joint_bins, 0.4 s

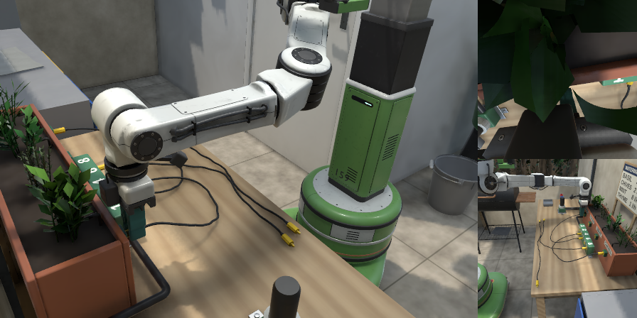R joints -52 79 84 55 -77 -88 -3, 914 218 110, 0 0 -100, 0 -100 0, 13. Torso joints 436. Base. Camera 1109 761 613, -52 -67 -53, -80 59 5

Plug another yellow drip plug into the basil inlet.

130 128 128 125 129 129 129 72 128 128 128 128
